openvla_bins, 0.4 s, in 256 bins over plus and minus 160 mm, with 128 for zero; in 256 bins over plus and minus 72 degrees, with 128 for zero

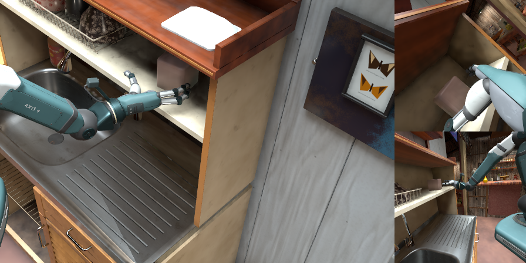R -99 -140 1273, 33 -68 65, 95 24 -22, 96, tips 15 -36 107, 21 130 107, 4 130 108. Camera 1994, 7 -73 -68

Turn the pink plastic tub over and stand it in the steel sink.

147 107 153 128 126 126 255 128 128 128 128 128 128 128 128 128
